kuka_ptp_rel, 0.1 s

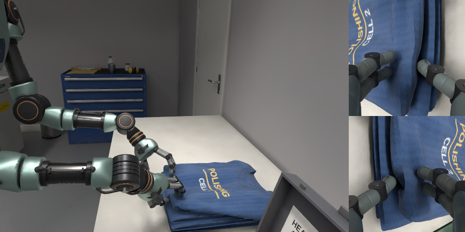R joints 8 -8 75 28 -49 -24, 591 -65 88, 57 47 -67, 77 -1 64, 29, tips 0 -23 145, 12 22 147, -12 26 146. L joints 9 -8 75 29 -49 -25, 592 63 88, 57 -48 -67, -76 0 -65, 29, tips 0 22 145, 12 -22 146, -12 -26 146. Torso joints 870. Base. Camera 472 -711 559, 18 93 -31, 98 -18 2

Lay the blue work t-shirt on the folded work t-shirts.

R: PTP_REL {A1 0.03, A2 0.00, A3 -0.06, A4 0.00, A5 0.01, A6 0.00}
R: GRIP(46.0)
R: SET_thumb({thumb_x 0.0, thumb_y 2.0, thumb_z 1.0})
R: SET_index({index_x 0.0, index_y -0.6, index_z 0.9})
R: SET_middle({middle_x 0.0, middle_y -1.1, middle_z 0.6})
L: PTP_REL {A1 0.05, A2 -0.04, A3 0.02, A4 -0.08, A5 -0.06, A6 0.07}
L: GRIP(46.3)
L: SET_thumb({thumb_x 0.0, thumb_y -3.0, thumb_z 0.5})
L: SET_index({index_x 0.0, index_y 1.5, index_z 0.2})
